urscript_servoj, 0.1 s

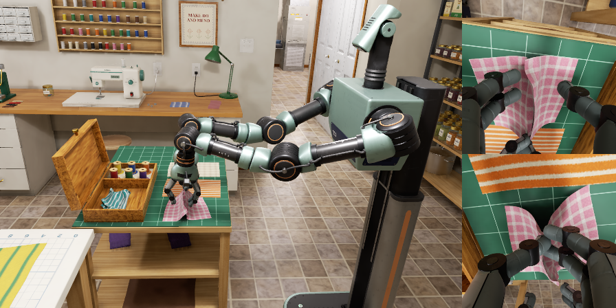R joints 61 -17 42 -6 -97 -162, 682 -51 935, 9 6 -99, -99 8 -9, 0, tips 0 4 142, 12 13 145, -12 10 145. L joints 61 -17 42 -6 -98 -162, 681 55 933, 9 -6 -99, 99 8 8, 40, tips 0 29 146, 12 -28 147, -12 -28 146. Torso joints 699. Base. Camera 610 1148 1582, -8 -92 -40, -100 7 3
servoj([1.0624, -0.3033, 0.7273, -0.1095, -1.6996, -2.8223]) # right
rq_move(255) # right
set_thumb([0.000, 0.004, 0.142]) # right
set_index([0.012, 0.013, 0.145]) # right
set_middle([-0.012, 0.010, 0.145]) # right
servoj([1.0609, -0.2978, 0.7255, -0.1094, -1.7025, -2.8274]) # left
rq_move(175) # left
set_thumb([0.000, 0.029, 0.146]) # left
set_index([0.012, -0.028, 0.147]) # left
set_middle([-0.012, -0.028, 0.146]) # left
set_torso([0.699])
set_base([0.000, 0.000, 0.0000])

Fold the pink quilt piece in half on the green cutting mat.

set_thumb([0.000, 0.010, 0.139]) # right
set_index([0.012, 0.007, 0.143]) # right
set_middle([-0.012, 0.004, 0.143]) # right
servoj([1.0678, -0.3038, 0.6988, -0.1218, -1.7061, -2.8382]) # left
